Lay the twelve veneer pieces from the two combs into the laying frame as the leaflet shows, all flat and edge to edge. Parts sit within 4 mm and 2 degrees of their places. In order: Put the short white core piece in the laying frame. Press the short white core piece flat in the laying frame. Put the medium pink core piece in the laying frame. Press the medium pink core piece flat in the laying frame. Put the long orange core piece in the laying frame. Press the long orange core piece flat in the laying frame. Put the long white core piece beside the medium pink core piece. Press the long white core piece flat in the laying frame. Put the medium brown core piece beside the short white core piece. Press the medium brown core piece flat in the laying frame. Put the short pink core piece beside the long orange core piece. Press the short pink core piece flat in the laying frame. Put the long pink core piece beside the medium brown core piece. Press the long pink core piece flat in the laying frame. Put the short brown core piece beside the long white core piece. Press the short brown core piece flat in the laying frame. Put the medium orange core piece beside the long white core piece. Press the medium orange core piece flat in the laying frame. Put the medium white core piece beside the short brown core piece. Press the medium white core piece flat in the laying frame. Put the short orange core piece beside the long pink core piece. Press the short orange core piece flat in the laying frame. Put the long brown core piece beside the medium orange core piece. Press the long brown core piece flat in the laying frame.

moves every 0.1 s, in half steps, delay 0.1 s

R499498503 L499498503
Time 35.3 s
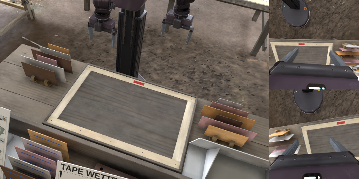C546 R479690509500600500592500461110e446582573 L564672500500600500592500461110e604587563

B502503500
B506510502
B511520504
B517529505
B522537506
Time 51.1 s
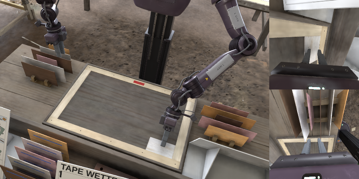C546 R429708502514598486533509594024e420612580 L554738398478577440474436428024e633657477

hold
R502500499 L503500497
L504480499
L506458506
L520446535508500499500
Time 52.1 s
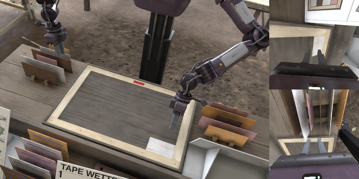C546 R429708502514598486533509594024e420612580 L566725418477587457473452417024e651645482

L570482590534504499500
L580484583532504500500
L591486571530504501500
L597488558527502499500
L604492541523502499500
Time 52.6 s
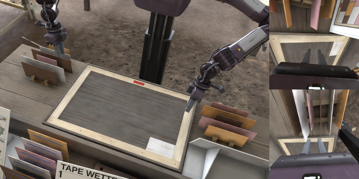C546 R429708502514598486533509594024e420612580 L587720440476596483470477408024e664628491

L609496529519502500500
L611496516515502501500
R501498502 L610498507513502502500
L609500504513502500500
L609500504511502501500
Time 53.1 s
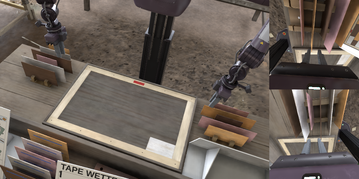C546 R429708502514598486533509594024e420612580 L617719445476597499468491406024e669610498

L609502504511502501500
L604508501510500499500
L578526501508500499500
L551544500
L529546499502500499500
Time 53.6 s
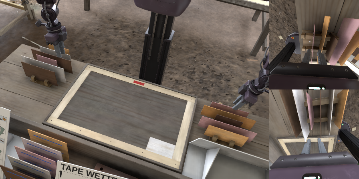C546 R429708502514598486533509594024e420612580 L642724445475597508467500406024e669611498

L514538497
L504522501
L501508502
L501500502
hold
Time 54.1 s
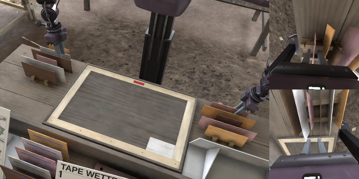C546 R429708501514598486533509594024e420612580 L645731444475597509467500406024e668616496

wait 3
L498498501
hold
L499498503
hold
hold
L501498502500500500476
hold
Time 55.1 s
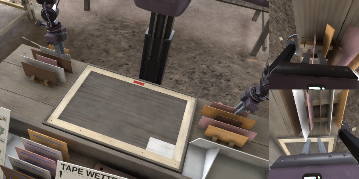C546 R429708502514598486533509594024e420612580 L645731444476597509467500406024e668616496

hold
L499500503
hold
hold
L499488503
